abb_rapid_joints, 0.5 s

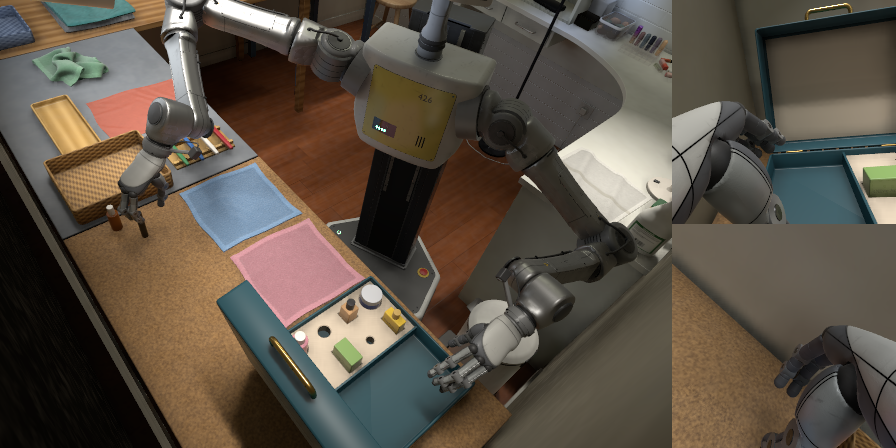R joints 81 91 -98 121 50 -51 81, 622 -424 142, 0 1 -100, 97 -23 0, 46, tips 13 19 134, 26 82 135, 7 82 136, -11 43 71. L joints 10 64 -9 124 58 -41 45, 615 323 151, 27 -54 -80, -94 5 -34, 104, tips 9 10 133, 25 -112 135, 6 -113 135, -11 -113 131. Torso joints 642. Base. Camera 1119 235 1016, -61 -23 -76, -46 88 11
T_ROB_R: MoveAbsJ [81.3,90.7,-98.1,121.2,50.5,-50.7,81.0], vmax, fine, tool0;
T_ROB_R: g_MoveTo 46.2;
T_ROB_R: Set_thumb [13.5,19.4,134.1];
T_ROB_R: Set_index [25.8,81.7,135.0];
T_ROB_R: Set_middle [6.7,81.9,135.6];
T_ROB_R: Set_ring [-10.6,43.4,71.1];
T_ROB_L: MoveAbsJ [10.2,63.6,-9.5,123.7,57.9,-41.1,44.7], vmax, fine, tool0;
T_ROB_L: g_MoveTo 103.7;
T_ROB_L: Set_thumb [8.8,10.0,133.1];
T_ROB_L: Set_index [24.9,-112.4,134.9];
T_ROB_L: Set_middle [6.5,-112.6,135.3];
T_ROB_L: Set_ring [-11.3,-113.3,131.3];
Set_torso [641.7];
Set_base [0.0,0.0,0.0];

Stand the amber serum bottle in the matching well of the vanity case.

T_ROB_R: MoveAbsJ [79.8,94.8,-100.8,108.1,59.0,-39.3,65.8], vmax, fine, tool0;
T_ROB_R: Set_thumb [13.9,19.4,134.2];
T_ROB_R: Set_index [25.8,82.4,135.0];
